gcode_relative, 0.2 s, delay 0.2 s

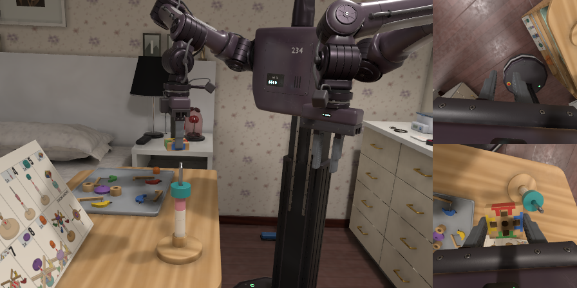R 500 -113 291, 0 0 -100, 56 83 0, 57. L 457 281 308, 0 0 -100, 0 -100 0, 26. Base. Camera 1135 534 520, -76 -61 -25, -63 77 4

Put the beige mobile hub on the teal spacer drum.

T1 G91 G1 X6.3 Y24.4 Z9.2 A-0.4 B0.0 C3.6 S47.4
T2 G91 G1 X0.0 Y0.3 Z-0.1
